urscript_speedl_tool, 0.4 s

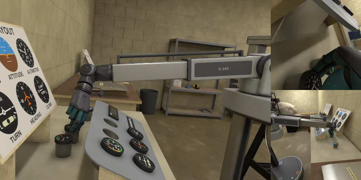R -203 304 757, -36 92 -16, 41 0 -91, 52, tips 15 13 122, 23 79 123, 6 79 123, -8 29 69, -16 30 60. Base. Camera 368, 2 18 98, 99 -11 0

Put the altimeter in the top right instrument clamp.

speedl(in_tool([-0.048, 0.005, -0.102, -0.01, -0.02, -0.04]), a=5)
rq_move(155)
set_thumb([0.000, 0.000, 0.000])
set_index([0.000, 0.000, 0.000])
set_middle([0.000, 0.000, 0.000])
set_ring([0.000, -0.002, -0.006])
set_little([-0.002, -0.001, -0.004])
set_base([0.000, 0.000, 0.000])
